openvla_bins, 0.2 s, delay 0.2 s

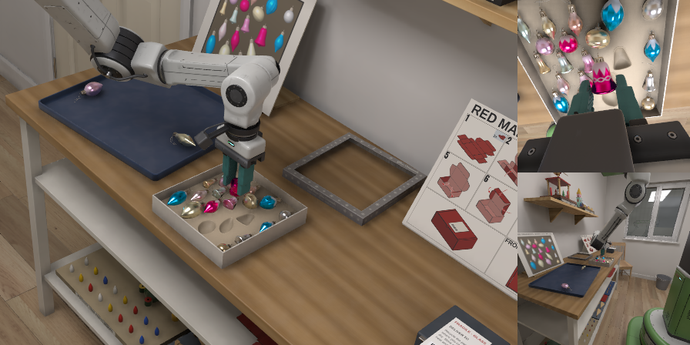R -45 21 1657, -9 80 59, 69 47 -54, 33. Base. Camera 1087, 9 -81 -59

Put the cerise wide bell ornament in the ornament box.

129 132 128 128 127 127 83 128 128 128
